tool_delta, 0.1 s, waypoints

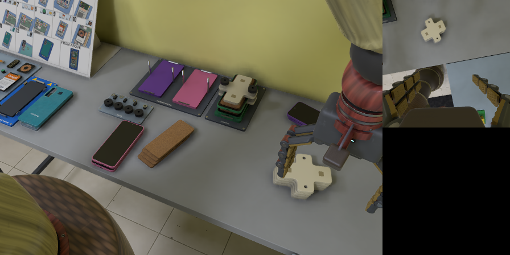R 214 507 329, 0 100 0, 83 0 -56, 132. Base. Camera 744, -2 73 68, 100 2 0

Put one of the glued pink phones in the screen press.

R500500531500500500500 B501500500
